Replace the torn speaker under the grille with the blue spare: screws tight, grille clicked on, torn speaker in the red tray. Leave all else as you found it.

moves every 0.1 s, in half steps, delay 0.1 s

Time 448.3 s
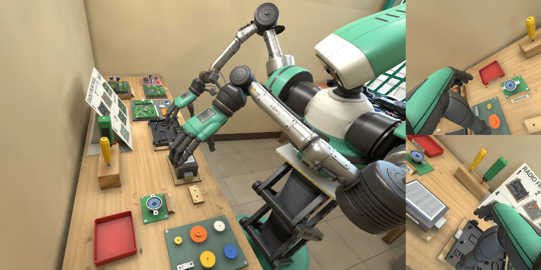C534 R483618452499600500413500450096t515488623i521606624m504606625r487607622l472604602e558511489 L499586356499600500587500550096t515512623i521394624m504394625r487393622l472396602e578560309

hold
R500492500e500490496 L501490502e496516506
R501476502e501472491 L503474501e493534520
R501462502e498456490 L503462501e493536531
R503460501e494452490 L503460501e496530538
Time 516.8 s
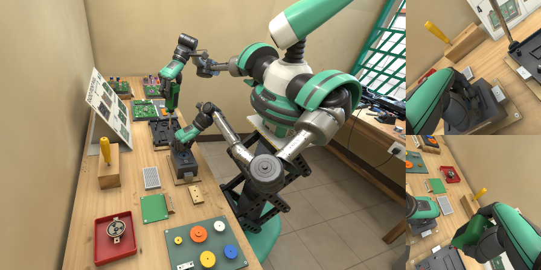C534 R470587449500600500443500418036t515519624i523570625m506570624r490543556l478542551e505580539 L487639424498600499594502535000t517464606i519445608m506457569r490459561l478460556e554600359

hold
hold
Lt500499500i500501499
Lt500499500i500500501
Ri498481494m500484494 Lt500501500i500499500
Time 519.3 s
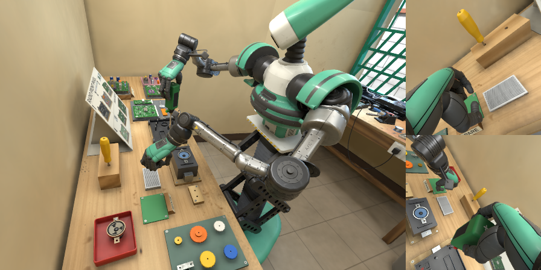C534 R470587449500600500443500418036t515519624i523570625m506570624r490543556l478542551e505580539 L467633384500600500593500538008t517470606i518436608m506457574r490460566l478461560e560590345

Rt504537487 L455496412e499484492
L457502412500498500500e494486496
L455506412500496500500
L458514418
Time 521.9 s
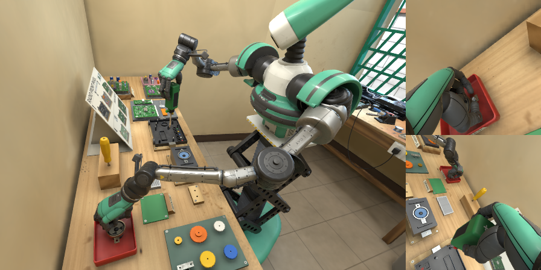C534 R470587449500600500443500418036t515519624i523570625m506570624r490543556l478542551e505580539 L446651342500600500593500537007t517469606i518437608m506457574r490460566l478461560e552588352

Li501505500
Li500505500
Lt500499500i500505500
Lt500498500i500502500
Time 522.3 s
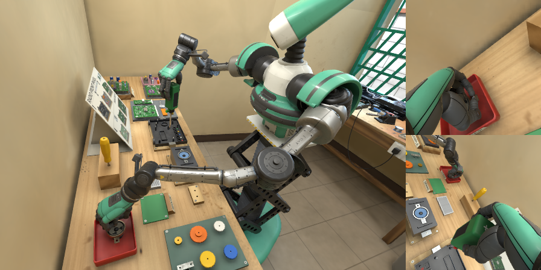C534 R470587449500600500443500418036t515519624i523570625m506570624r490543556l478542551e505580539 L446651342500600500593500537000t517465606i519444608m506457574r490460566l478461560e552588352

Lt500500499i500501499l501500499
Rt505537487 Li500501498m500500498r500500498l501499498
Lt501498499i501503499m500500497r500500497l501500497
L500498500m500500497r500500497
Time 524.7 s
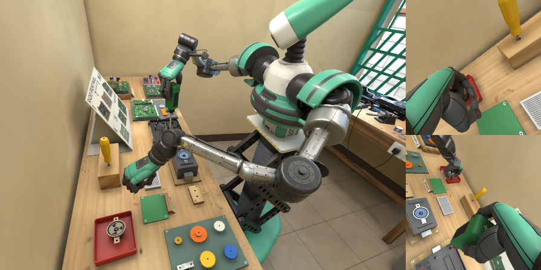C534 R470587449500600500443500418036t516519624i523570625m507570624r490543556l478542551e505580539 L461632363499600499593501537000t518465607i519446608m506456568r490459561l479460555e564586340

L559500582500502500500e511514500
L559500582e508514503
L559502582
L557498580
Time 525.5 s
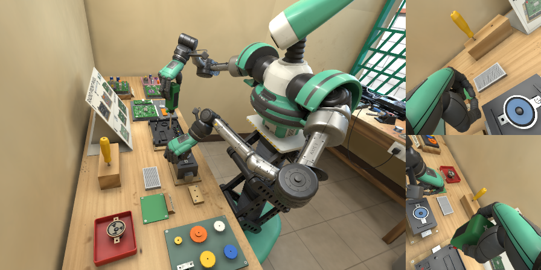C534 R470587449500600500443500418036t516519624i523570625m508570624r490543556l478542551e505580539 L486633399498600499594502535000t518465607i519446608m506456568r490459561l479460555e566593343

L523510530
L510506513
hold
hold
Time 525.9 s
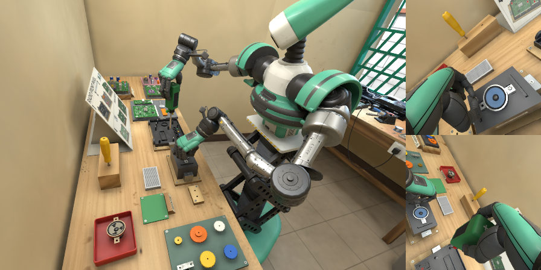C534 R470587449500600500443500418036t516519624i523570625m508570624r490543556l478542551e505580539 L491635406498600499594502535000t518465607i519446608m506456568r490459561l479460555e565596345

hold
L505504502
L510508504
L513510505
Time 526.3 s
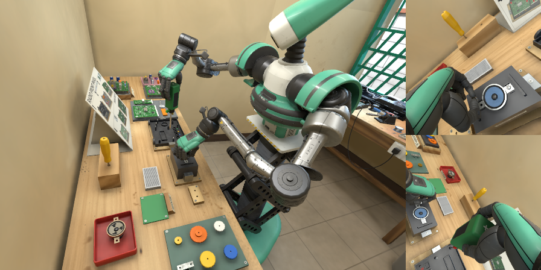C534 R470587449500600500443500418036t516519624i523570625m508570624r490543556l478542551e505580539 L492636406498600499594502535000t518465607i519446608m506456568r490459561l479460555e565596346

L511508506
hold
hold
hold
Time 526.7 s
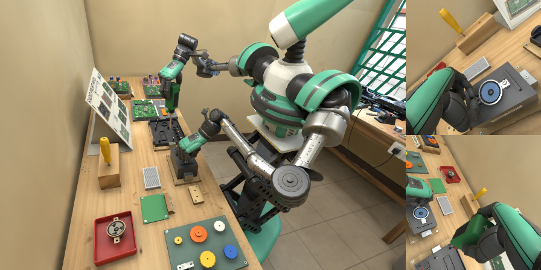C534 R470587449500600500443500418036t516519624i523570625m508570624r490543556l478542551e505580539 L493637407498600499594502535000t518465607i519446608m506456568r490459561l479460555e566597346

L500502500
hold
L502504499
L501504497
L499504498
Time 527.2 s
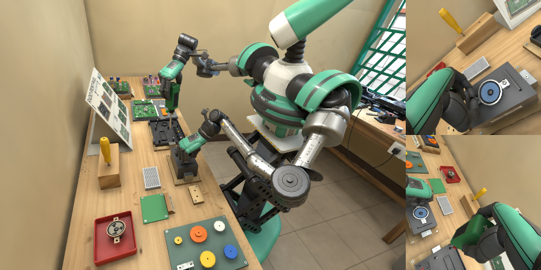C534 R470587449500600500443500418036t516519624i523570625m508570624r490543556l478542551e505580539 L493638407498600499594502535000t518465607i519446608m506456568r490459561l479460555e566597346

hold
L500502500
L500502500
L502504499
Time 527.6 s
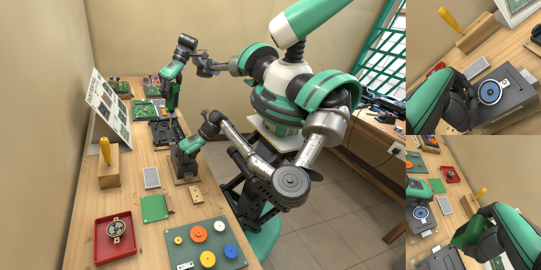C534 R470587449500600500443500418036t516519624i523570625m508570624r490543556l478542551e505580539 L493639407498600499594502535000t518465607i519446608m506456568r490459561l479460555e566597346

hold
hold
L501500502
hold
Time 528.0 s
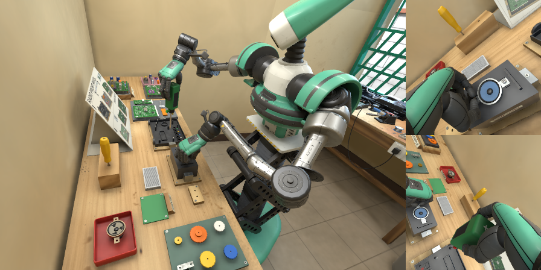C534 R470587449500600500443500418036t516519624i523570625m508570624r490543556l478542551e505580539 L493639407499600499594502535000t518465607i519446608m506456568r490459561l479460555e566597346

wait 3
Lt500499499i500502499
Lt500501500i500501500
Li500499500
Lt500502500i500498500
Lt500503500i500497500
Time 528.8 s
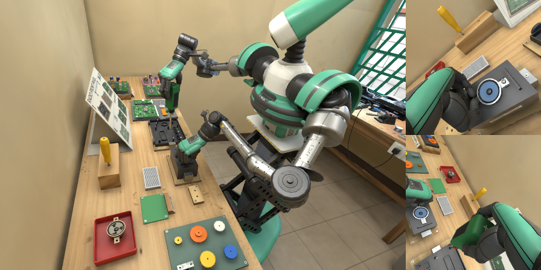C534 R470587449500600500443500418036t516519624i523570625m508570624r490543556l478542551e505580539 L493639407499600499594502535000t518465606i519445609m506456568r490459561l479460555e566597346

Lt500506500i499492499m500500502r500500501l500500501
Lt499510500i498488499r500500502l500500502
Lt499513501i498485499m500500502r500501503
Lt498516504i498484501m500501504r500501503l500500502
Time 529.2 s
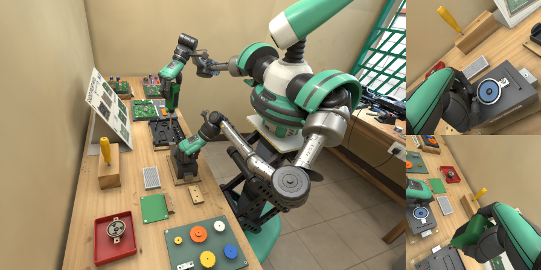C534 R470587449500600500443500418036t516519624i523570625m508570624r490543556l478542551e505580539 L493639407498600499594502535014t517474606i517434608m506456570r490459563l478460557e566597346

Lt497516511i498484509
Lt499513514i499489513r500500502l500500501
Lt498507508i500494509
Lt501505503i500497504l501501502
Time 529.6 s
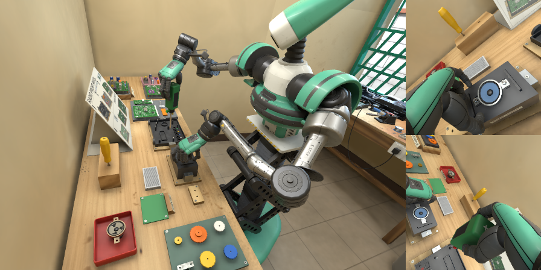C534 R470587449500600500443500418036t516519624i523570625m508570624r490543556l478542551e505580539 L493638407498600499594502535038t515489619i515415619m506457574r490460566l478460558e566597346

Lt500506501
L504508498t499507501l500501501
L504506498
L504498498t499507500m500500501
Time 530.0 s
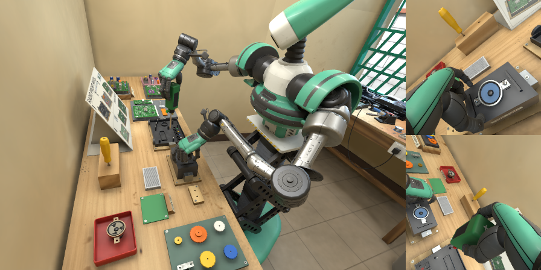C534 R470587449500600500443500418036t516519624i523570625m508570624r490543556l478542551e505580539 L493638407499600500594501535040t514490620i515413621m506457574r490460566l479461560e566597346

L504482498
L496464495504500505500t501502499
L485456489514498507500t501498500
L475456480523496510500
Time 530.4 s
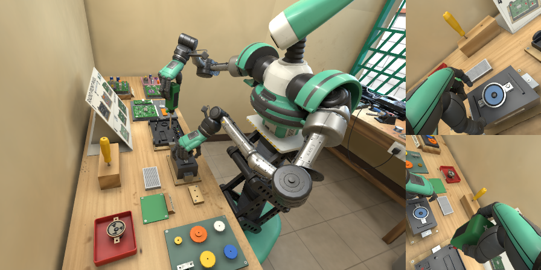C534 R470587449500600500443500418036t516519624i523570625m508570624r490543556l478542551e505580539 L492633406497600502594502535046t514496620i515413621m506457575r490460566l478461560e566596345

L467456477531496511500e525482472
R502498488 L464456476533496512500
R502502469 L463458474533496512500
R504506446 L466460475533496512500
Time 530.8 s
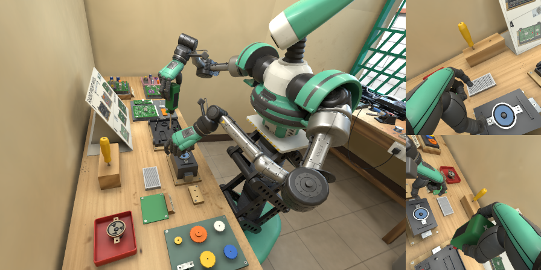C534 R471587447500600500443500418036t516519624i523570625m508570624r490543556l478542551e504581539 L485623402488596524592501538044t515494620i515413621m506457575r490460566l478461560e571593340

R506510426 L467460479533496512500
R507512413 L470464491531498513500
R507512406 L475470502531504511500
R507512411 L481474512528506510500
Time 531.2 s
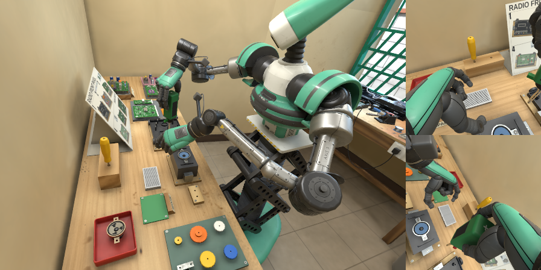C534 R471590430500600500443500418036t516519624i523570625m508570624r490543556l478542551e498584525 L477615400480586546592500540044t515494620i515413621m506457575r490460566l478461560e576592337

R507512417 L487478516523508510500
R505508433 L493486514516506508500
R504506453 L499494507509502505500
R502502473
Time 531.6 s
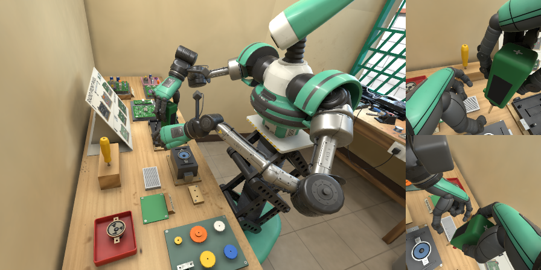C534 R472593414501600500443501418036t516519624i523570625m508570624r490543556l478542551e494585509 L474610403477577560594500535044t515494620i515413621m506457575r490460566l478461560e578593337

hold
hold
hold
hold
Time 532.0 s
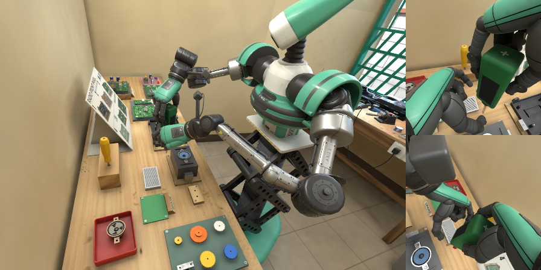C534 R472593412500600500443500418036t516519624i523570625m508570624r490543556l478542551e494585506 L475610403477576560594500535044t515494620i515413621m506457575r490460566l478461560e578594337

L508498510
L516496517
L514496518
L511498515e499496498
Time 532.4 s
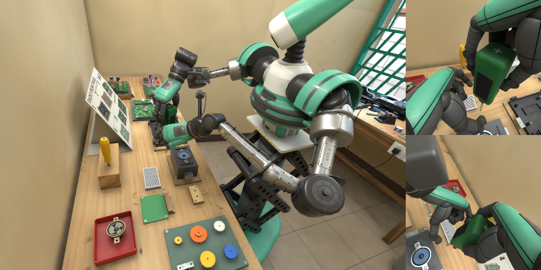C534 R472593412500600500443500418036t516519624i523570625m508570624r490543556l478542551e494585506 L476610406477576560594500535044t515494620i515413621m506457575r490460566l478461560e578594337

L510500513
L512500513
L512498514
L511498515
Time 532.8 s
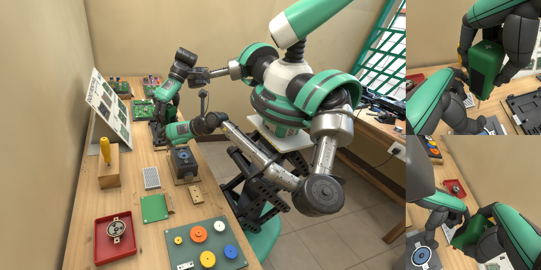C534 R472593412500600500443500418036t516519624i523570625m508570624r490543556l478542551e494585506 L478610408477577560593500536045t515494620i514410621m506457575r490460566l478461560e578594337

hold
L503500501
L497500482i500503500
L494500466498502501500i501503501
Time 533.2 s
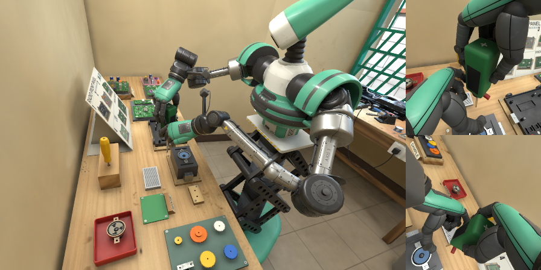C534 R472593412500600500443500418036t516519624i523570625m508570624r490543556l478542551e494585506 L479610409477576560594500535045t515494620i515411621m506457575r490460566l478461560e578594337

L503504460490508502500
L513512464482514503500i500499500
L524516473476518505500
R504496500 L531518476473520507500
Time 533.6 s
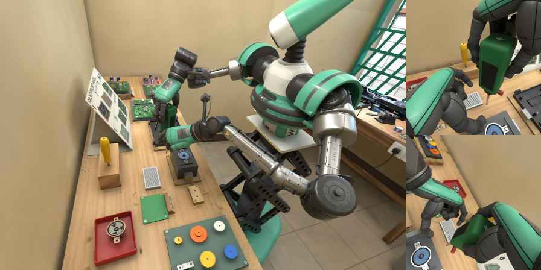C534 R472593412500600500443500418036t516519624i523570625m508570624r490543556l478542551e494585506 L481612401480582554596505528044t515494620i515413621m506457575r490460566l478461560e582591334

R519494499498508501500 L534518477473520507500
R537490496497518499500 L534518477472520505500
R552488494497524499500 L534520477470522506500
R556488494497526499500 L534518477471522508500
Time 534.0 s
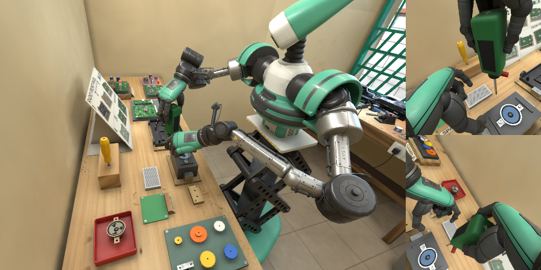C534 R478592411501600498436499423036t516519624i523570625m508570624r490543556l478542551e494585505 L488617395483591538598514511044t515494620i515412621m506457575r490460566l478461560e589587330

R556490494497524499500 L534520477473520507500
R553492493497520499500 L532520478472520505500
R543498493499512498500 L532520478470522506500
R531502496 L532520478471522508500
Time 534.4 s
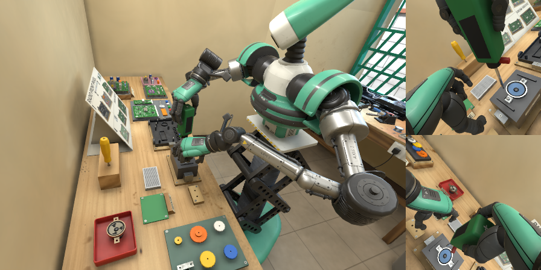C534 R490591409501600496424498435036t516519624i523570625m508570624r490543556l478542551e494586500 L495621390482596520598520492044t515494620i515412621m506457575r490460566l478461560e595583328

R516500498 L529518482474518506500
R506498500 L524514486480514504500
L514508492490508502500
hold
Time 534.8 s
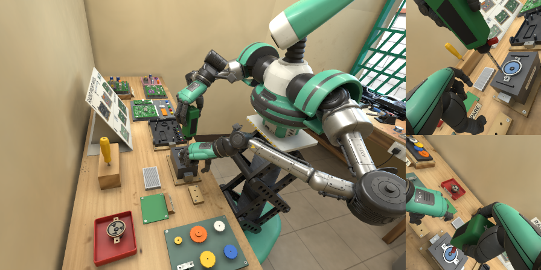C534 R492592409501600496424499435036t516519624i523570625m508570624r490543556l478542551e494587498 L501625385480598506595521476044t515494620i515412621m506457575r490460566l478461560e601579326

hold
L500498500500500500500
R500500500
R500510500e499500509
R502520499
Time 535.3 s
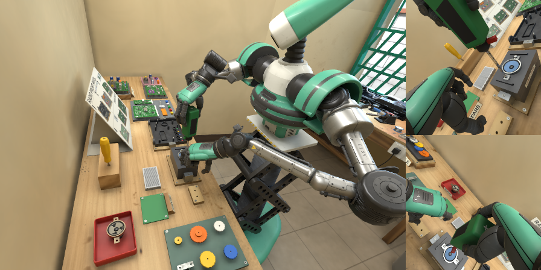C534 R492592409501600496424499435036t516519624i523570625m508570624r490543556l478542551e494587498 L501625385480598505595521475044t515494620i515412621m506457575r490460566l478461560e602579326

R500520500
R500516500
R500514500
R503516501
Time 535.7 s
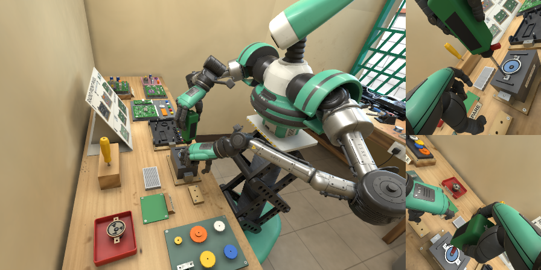C534 R492596408501600496424498435036t515519624i523570625m508570624r490543556l478542551e495588500 L501625385480598505595521475044t515494620i515412621m506457575r490460566l478461560e602579326

R501518502
hold
hold
R500516500
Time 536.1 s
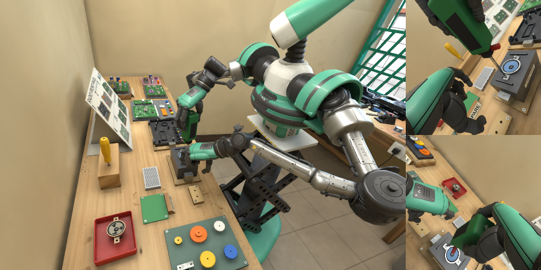C534 R492596408501600496424498435036t515519624i523570625m508570624r490543556l478542551e495589500 L501625385480598505595521475044t515494620i515412621m506457575r490460566l478461560e602579326

hold
Li500499501
Lt501505502i502495503m499499511
Rt505537487m498484494 Lt501510504i505489504m498485535
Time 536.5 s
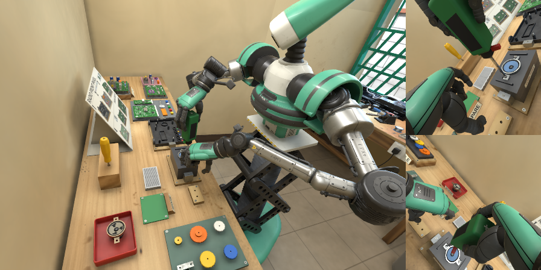C534 R493597408501600496424498435036t515519624i523570625m508570624r490543556l478542551e495589500 L501625385480598505595521475045t515494620i515411622m506457575r490460566l478461560e602579326

Lt498515503i507486502m499463546
Lt500513501i506489500m501443535
Li504494499m502454515
Lt501503499i502498500m501473502
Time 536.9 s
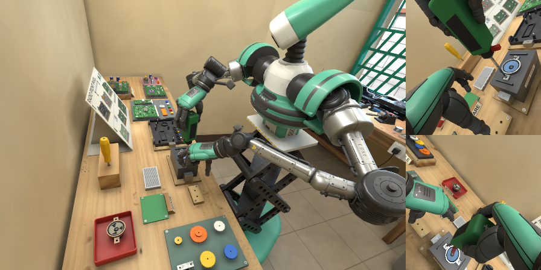C534 R493597408501600496424498435036t516519624i523570625m506570624r490543556l478542551e495589500 L501625385480598505595521475093t515511623i523395624m505410626r490460566l478461560e602579326

hold
hold
hold
hold
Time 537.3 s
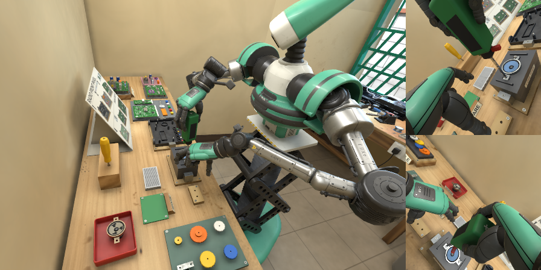C534 R492597408501600496424498435036t516519624i523570625m506570624r490543556l478542551e495589500 L501625385480598505595521475096t515512623i524394624m506394626r490460566l478461560e602579326

hold
hold
hold
R500512500
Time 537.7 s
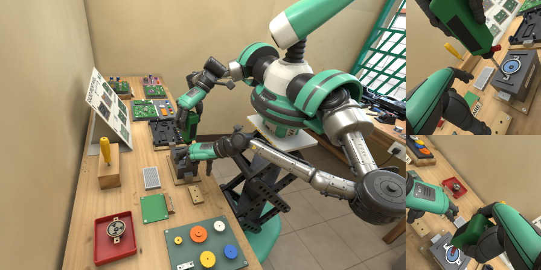C534 R492597408501600496424498435036t516519624i523570625m506570624r490543556l478542551e495589500 L501625385480598505595521475096t515512623i524394624m506394626r490460566l478461560e602579326

R500514500
Rt503537487
hold
hold
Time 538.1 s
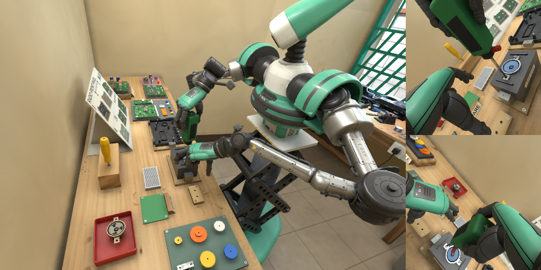C534 R493597408501600496424498435036t516519624i523570625m506570624r490543556l478542551e495589500 L501625385480598505595521475096t515512623i524394624m506394626r490460566l478461560e602579326

hold
hold
hold
R498514501
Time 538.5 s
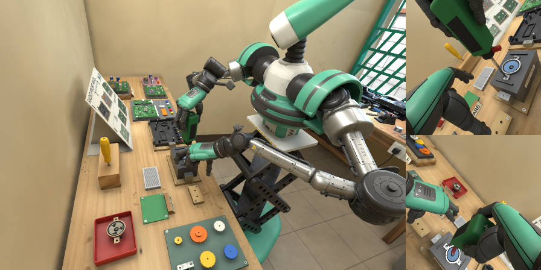C534 R493597408501600496424498435036t516519624i523570625m506570624r490543556l478542551e495589500 L501625385480598505595521475096t515512623i524394624m506394626r490460566l478461560e602579326

hold
hold
R501514502
Rt502537487
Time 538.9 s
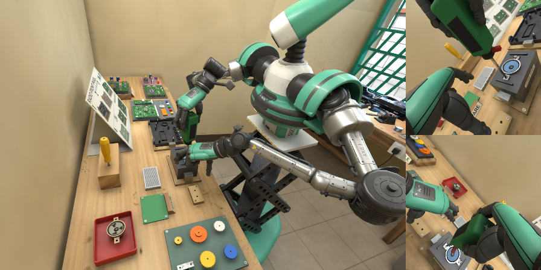C534 R492597408501600496424498435036t516519624i523570625m506570624r490543556l478542551e495589500 L501625385480598505595521475096t515512623i524394624m506394626r490460566l478461560e602579326

R500514500
Rt506536488i499482495
R499514503t511537488i498485496m498482494
hold
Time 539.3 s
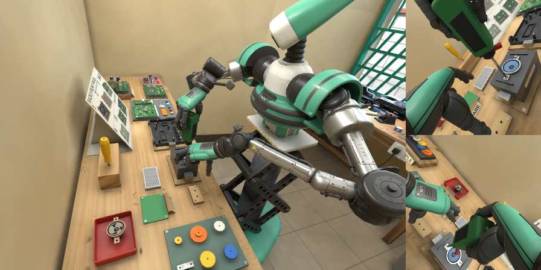C534 R493597408502600495425498434035t507519623i525567625m508571624r489544556l478542551e496589501 L501625385480598505595521476096t515512623i524394624m506394626r490460566l478461560e602579326

Rt514538488
hold
Rt515538488
Rt516538487i497485495
hold
Rt517538487
Lt500498501
R497512503503498501500t518539487 Lt500488502i500506501m500506500
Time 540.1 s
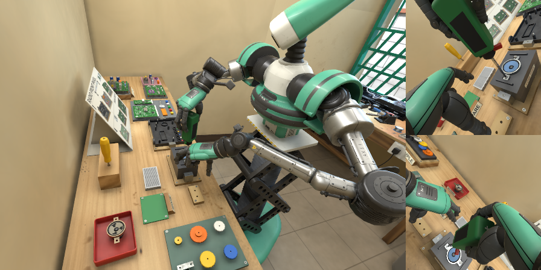C534 R493597408502600495426498433035t509519623i524567625m508571624r489544556l478542551e496589501 L501625385480598505595521475096t515512623i524394624m506394626r490460566l478461560e602579326

R496508502503488501500 Lt500483501i500511501m500511499
R496506502503480501500 Li500512501m500511500
R496502502501474502500t517539486 Lt500497500i500510500m500511500
R497498499500474500500 Lt500499500i500504500m500505500
